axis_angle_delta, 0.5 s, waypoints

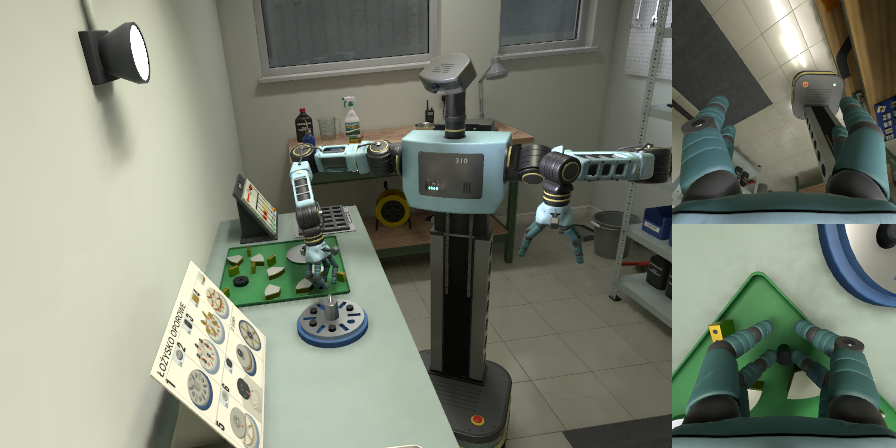R 367 -334 32, 5 19 -98, 97 -25 0, 20, tips 19 -18 131, 19 18 131, -19 15 130, -19 -15 130. L 330 300 208, 0 0 -100, 0 -100 0, 112, tips 19 66 131, 19 -66 131, -19 -66 131, -19 66 131. Base. Camera 1500 289 783, -82 -41 -40, -41 91 -8

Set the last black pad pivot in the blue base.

right position: 0.5 0.5 4.7; rotation: 0.25 -0.01 -0.97 0.8; gripper: 2.0; thumb: 0.0 0.0 0.0; index: 0.0 0.0 0.0; middle: 0.0 -1.3 -0.5; ring: 0.0 1.4 -0.6
left position: 0.0 0.1 0.0
base: 0.1 0.1 0.0
